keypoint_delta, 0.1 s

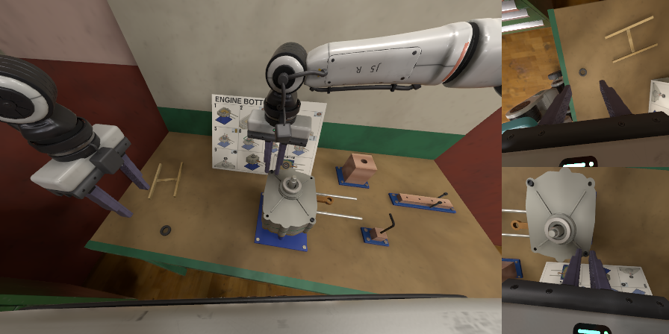R 61 369 296, 1 100 0, -97 1 24, 16. L -277 354 193, 0 100 0, 15 0 99, 62. Base. Camera 550, 0 77 63, 100 0 0

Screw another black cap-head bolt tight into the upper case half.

R500500501499500516500500480 L500500500 B500500500
